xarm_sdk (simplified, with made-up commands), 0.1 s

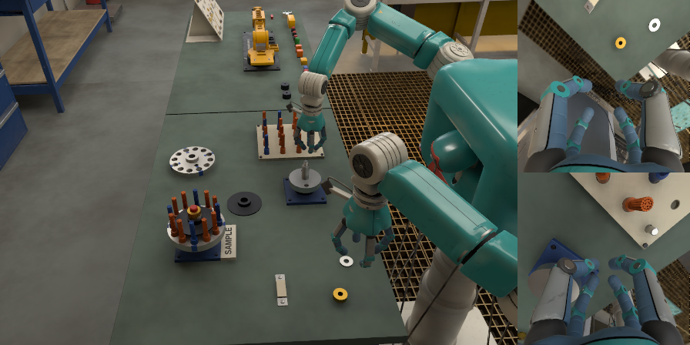R 425 -283 92, -1 1 -100, -100 6 1, 21, tips 0 -17 123, 18 0 123, 0 18 123, -18 0 123. L 421 295 259, 1 0 -100, 0 -100 0, 45, tips 0 29 123, 29 0 123, 0 -29 123, -29 0 123. Base. Camera 627 847 890, -3 -78 -62, -100 5 -2
right.set_servo_cartesian([425.1, -283.4, 91.6, 179.5, 0.5, -93.3])
right.set_gripper_position(144)
right.move_thumb(0.0, -17.2, 122.7)
right.move_index(17.8, 0.0, 123.1)
right.move_middle(0.0, 17.6, 123.3)
right.move_ring(-17.7, 0.0, 123.4)
left.set_servo_cartesian([420.8, 295.4, 259.4, 179.8, -0.5, -0.1])
left.set_gripper_position(302)
left.move_thumb(0.0, 29.0, 123.2)
left.move_index(29.2, 0.0, 123.0)
left.move_middle(0.0, -29.2, 123.0)
left.move_ring(-29.2, 0.0, 123.0)
base.move(0.0, 0.0, 0.0)

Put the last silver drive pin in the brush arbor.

right.set_servo_cartesian([419.0, -298.3, 87.2, 179.5, 0.0, -84.5])
right.move_thumb(0.0, -16.9, 122.7)
right.move_index(17.1, 0.0, 123.1)
right.move_middle(0.0, 17.6, 122.6)
right.move_ring(-16.7, 0.0, 123.3)
left.set_servo_cartesian([420.8, 295.5, 259.5, 179.8, -0.6, 0.0])
left.set_gripper_position(303)
left.move_thumb(0.0, 29.7, 123.7)
left.move_index(29.4, 0.0, 123.6)
left.move_middle(0.0, -29.4, 123.6)
left.move_ring(-29.4, 0.0, 123.6)
